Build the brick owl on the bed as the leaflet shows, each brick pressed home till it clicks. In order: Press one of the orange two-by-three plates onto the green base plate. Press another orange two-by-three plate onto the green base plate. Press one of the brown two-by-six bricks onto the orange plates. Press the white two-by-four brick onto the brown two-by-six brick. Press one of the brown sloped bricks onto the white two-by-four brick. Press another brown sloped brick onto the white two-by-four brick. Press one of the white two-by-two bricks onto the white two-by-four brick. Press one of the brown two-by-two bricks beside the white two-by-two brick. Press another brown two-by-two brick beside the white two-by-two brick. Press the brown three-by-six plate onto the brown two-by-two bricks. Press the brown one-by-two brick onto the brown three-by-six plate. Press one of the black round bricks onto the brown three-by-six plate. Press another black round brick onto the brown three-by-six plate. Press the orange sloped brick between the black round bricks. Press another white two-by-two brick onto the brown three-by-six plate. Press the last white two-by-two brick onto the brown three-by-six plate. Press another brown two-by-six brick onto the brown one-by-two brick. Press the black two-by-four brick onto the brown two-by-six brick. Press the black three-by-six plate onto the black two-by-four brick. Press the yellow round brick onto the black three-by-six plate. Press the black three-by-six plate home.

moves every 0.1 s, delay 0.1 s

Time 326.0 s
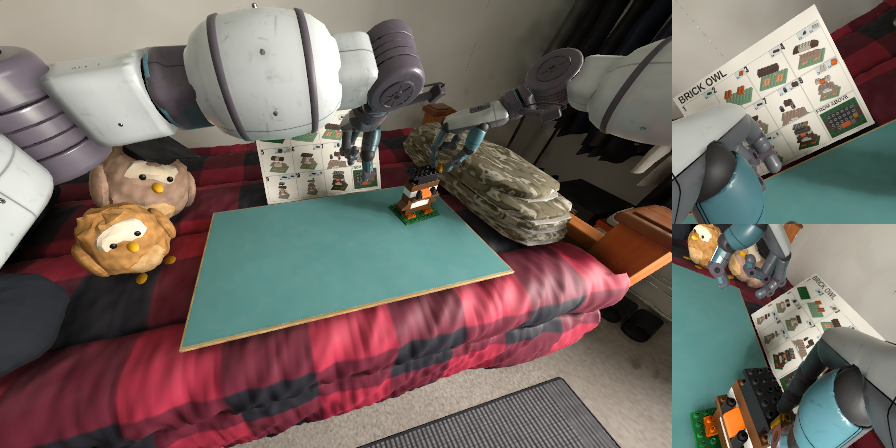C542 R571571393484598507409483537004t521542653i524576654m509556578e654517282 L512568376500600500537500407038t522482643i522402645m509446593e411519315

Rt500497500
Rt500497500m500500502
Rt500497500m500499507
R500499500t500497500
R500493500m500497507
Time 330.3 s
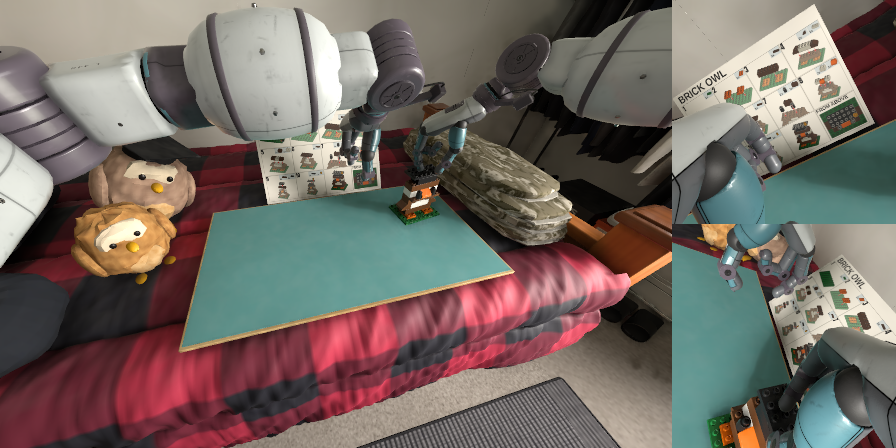C542 R561571389500600500407500537012t521535653i523581654m509554593e648510288 L512568376500600500537500407038t522482643i522402645m509446593e411519315

R500506500
R501508500i500501501
R501510501
R501512501
Ri499503501
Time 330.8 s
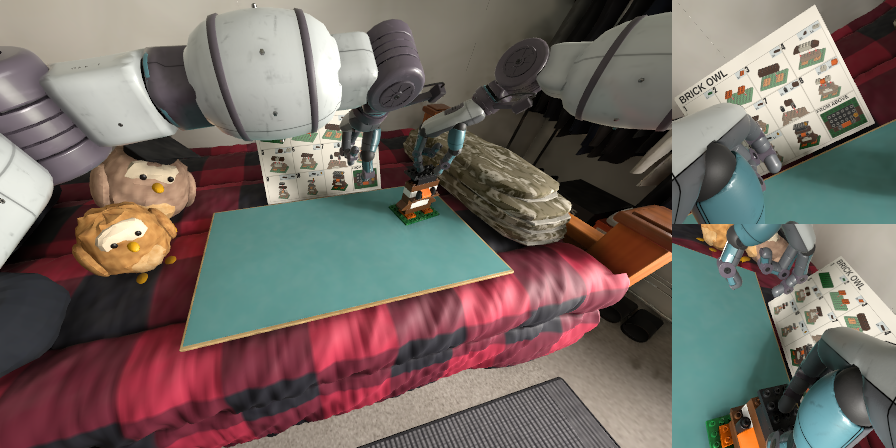C542 R561572389499600501407499537011t521535653i523579654m509554593e648511289 L512568376500600500537501407038t522482643i522402645m509446593e412520316

hold
R502512500i499504501
Ri499505501
hold
R501508500i499505502
R501504500i499505502
R501500500
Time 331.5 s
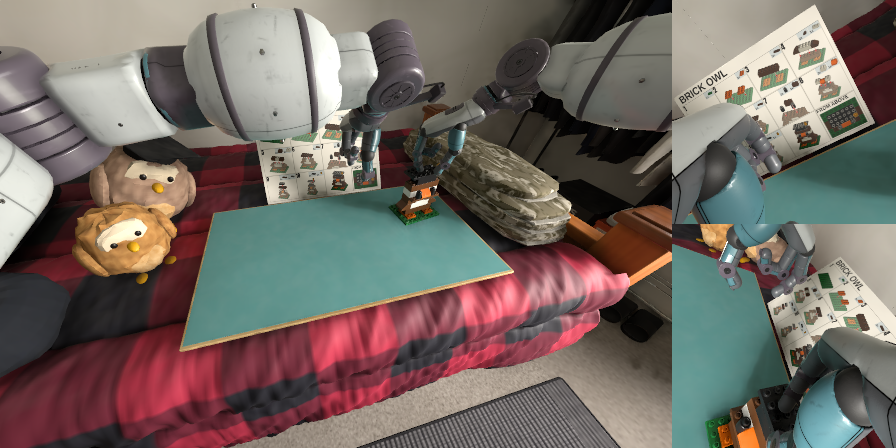C542 R561572389499600501407499537011t521535653i523580655m509554593e648511289 L512568376500600500537500407038t522482643i522402645m509446593e411520316

R500497501i499505501
R500492501
R500488500
R500486500i500499499
R500486500i500498499
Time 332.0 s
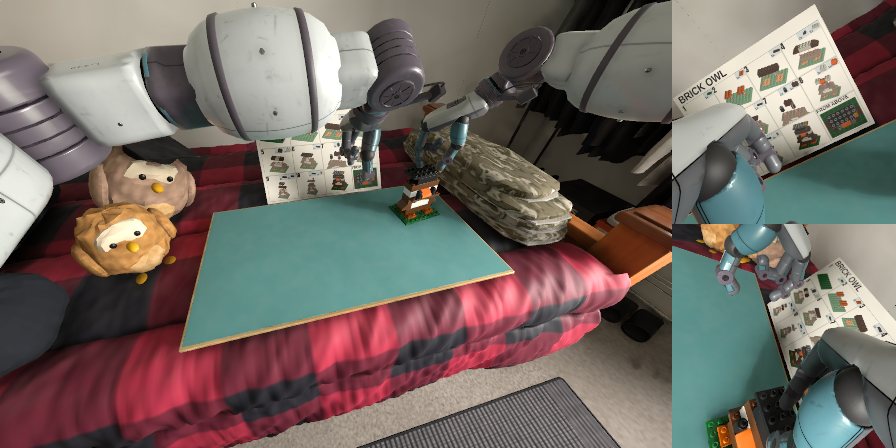C542 R561568389500600500407500537014t521535653i522585656m509554593e648509288 L512568376500600500537500407038t522482643i522402645m509446593e411519315

R502488499t500496500i500501499
R505490498t500492500i499506499
R514488494t500489500i499509499
R523484490t501489500i499510500
R533483487t500489500i499511500
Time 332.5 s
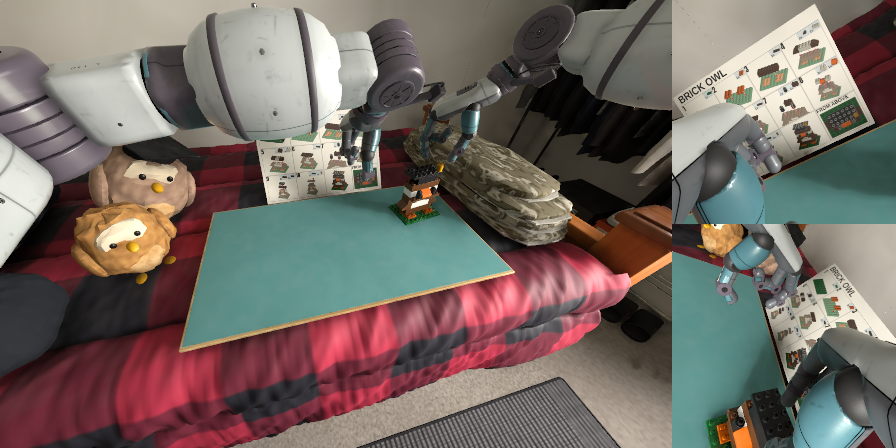C542 R565561387500600500407500537025t521527653i522590654m509554593e649508286 L512568376500600500537500407038t522482643i522402645m509446593e412519315

R540484485t500489500i499511500
R542486484t500488500i500511500
R540488484t500488500i500511500
R535492486t500488500i500511500
R528495489t500488500i500511500
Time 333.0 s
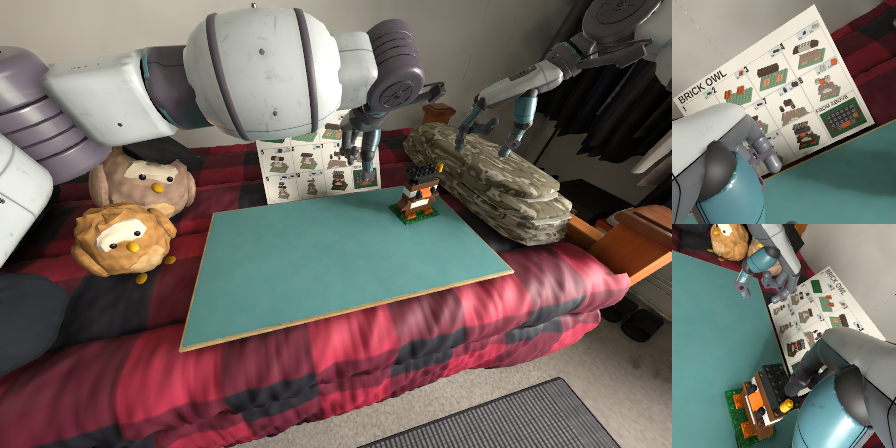C542 R586553379500600501407499537051t521509653i521607655m509554593e658512273 L512568376500600500537500407038t522482643i522402645m509446593e411519315

R519499492t500489500i500511500
R512501495t500489500i500510500
Rt500489499i500510499
Rt501490499i501510498
hold
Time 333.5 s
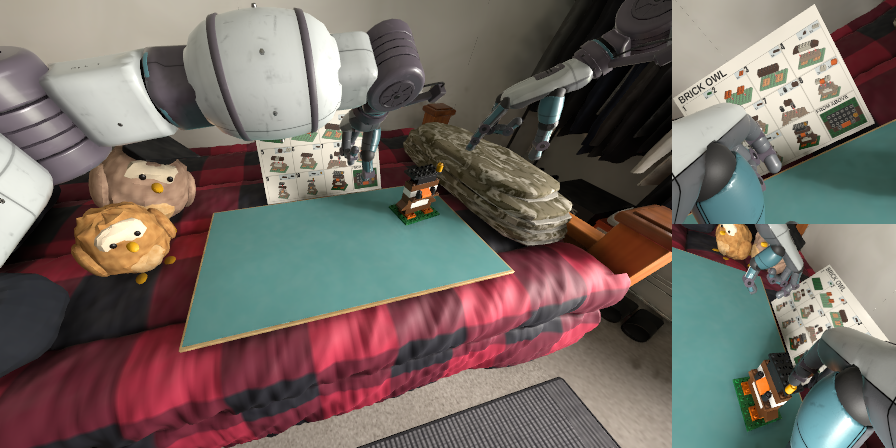C542 R593553376500600500407500537077t521491653i521624654m509554593e661516267 L512568376500600500537500407038t522482643i522402645m509446593e411519315

hold
Rt500499500i500501500
hold
hold
hold
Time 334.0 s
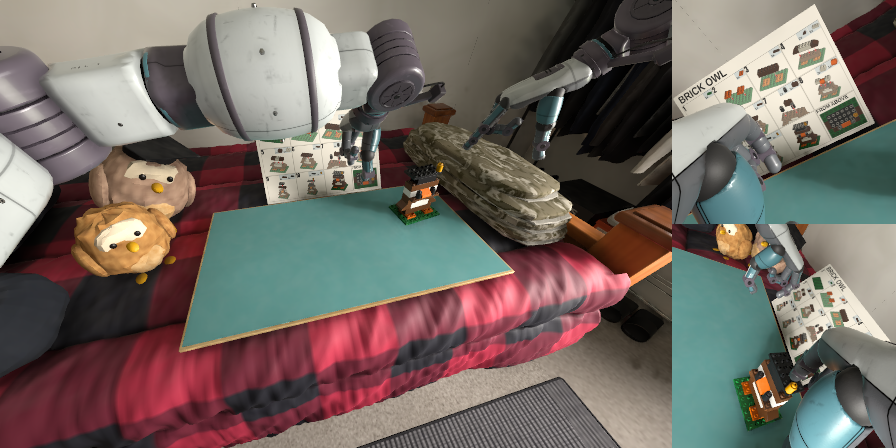C542 R593553376500600500407500537085t522486652i522630653m509554593e661515268 L512568376500600500537500407038t522482643i522402645m509446593e411519315

hold
hold
hold
hold
hold
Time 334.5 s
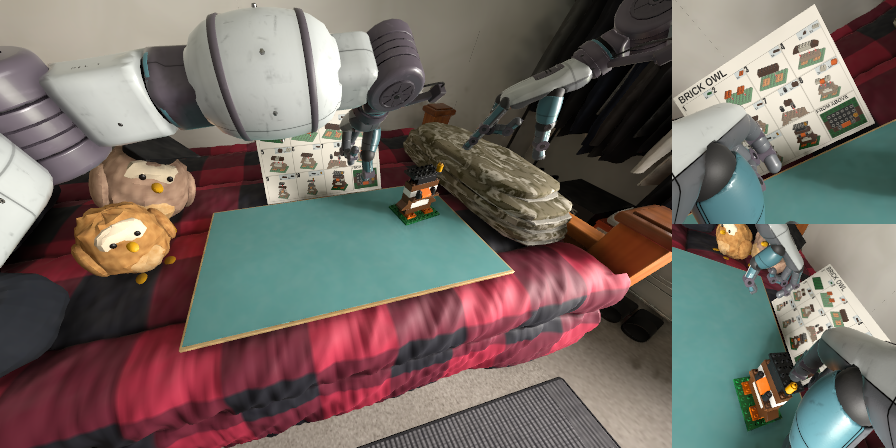C542 R593553376500600500407500537085t522486652i522629653m509554593e661515268 L512568376500600500537500407038t522482643i522402645m509446593e411519315

done
